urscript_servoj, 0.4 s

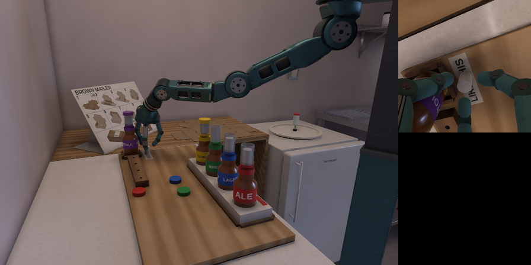R joints -35 55 37 -22 -52 -148, 634 339 973, 10 2 -100, -98 -18 -10, 37, tips 0 -26 152, 24 14 152, -23 13 152. Torso joints 750. Base. Camera -162 963 1314, 62 -73 -28, -77 -64 0
servoj([-0.6098, 0.9663, 0.6480, -0.3896, -0.9025, -2.5861])
rq_move(191)
set_thumb([0.000, -0.026, 0.152])
set_index([0.024, 0.014, 0.152])
set_middle([-0.023, 0.013, 0.152])
set_torso([0.750])
set_base([0.000, 0.000, 0.0000])

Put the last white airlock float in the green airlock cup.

servoj([-0.6099, 0.9764, 0.5840, -0.4080, -0.8517, -2.5575])
rq_move(212)
set_thumb([0.000, -0.019, 0.152])
set_index([0.020, 0.011, 0.152])
set_middle([-0.017, 0.010, 0.152])
set_base([0.000, 0.000, 0.0001])
